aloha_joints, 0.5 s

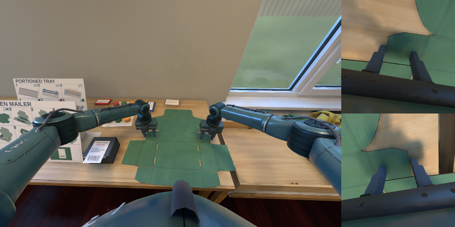R joints 73 24 -97 61 85 -68 38, 556 -167 14, 0 5 -100, 1 -100 -5, 50. L joints 69 27 -91 65 81 -70 40, 548 163 15, 1 -8 -100, 2 -100 8, 49. Torso joints 439. Base. Camera 111 6 575, 75 6 -66, 8 -100 0
[1.212, 0.464, -1.590, 1.132, 1.409, -1.222, 0.704, 0.44, 1.268, 0.427, -1.693, 1.067, 1.486, -1.193, 0.657, 0.45, 0.439, 0.000, 0.000, 0.000]

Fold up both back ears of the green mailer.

[1.256, 0.458, -1.585, 1.172, 1.443, -1.257, 0.734, 0.44, 1.246, 0.411, -1.688, 1.040, 1.496, -1.172, 0.635, 0.44, 0.439, 0.000, 0.000, 0.000]
